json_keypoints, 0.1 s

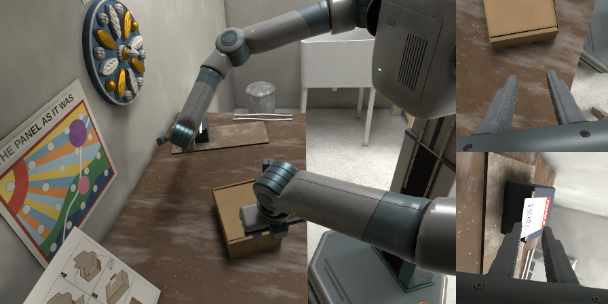R 668 -413 130, -15 -86 -50, -8 -49 87, 30. L 566 209 185, -1 -32 -95, -100 2 0, 43. Base. Camera 709 668 820, -13 -78 -61, -97 24 -10
{"right": {"points": [685.9, -310.3, 189.4, 670.5, -400.8, 108.1, 666.3, -425.2, 151.3]}, "left": {"points": [566.4, 247.5, 299.3, 533.9, 210.0, 185.5, 597.1, 208.8, 185.5]}, "base": [0.0, 0.0, 0.000]}

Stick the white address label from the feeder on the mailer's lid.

{"right": {"points": [686.0, -317.8, 177.4, 669.7, -408.2, 96.2, 665.3, -432.5, 139.4]}, "left": {"points": [566.4, 247.4, 299.3, 533.9, 209.9, 185.5, 597.2, 208.7, 185.5]}}
